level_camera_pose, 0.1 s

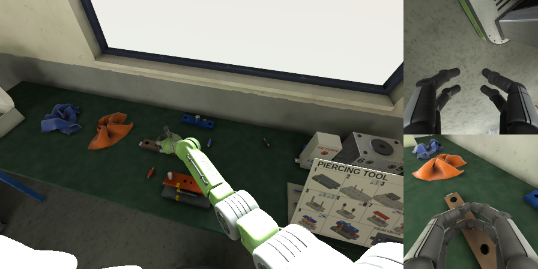R -191 728 569, -56 57 60, 73 0 68, 0, tips 18 -5 146, 18 7 146, -18 14 146, -18 -14 146. L -364 1072 -131, 1 95 -31, 78 -20 -60, 39, tips 18 28 147, 18 -28 146, -18 -28 146, -18 28 147. Base. Head 0 50. Camera 1645, 0 77 64, 100 0 0
R452682392444557560573500568000t500500500i500500500m500500500r500500500 L409768217501595469578480440039t500500500i500500500m500500500r500500500 B500500500 E500500

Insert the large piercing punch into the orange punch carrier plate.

R452681392t500502499i500497498m500496498r500504498 L409768217501595469578480440040
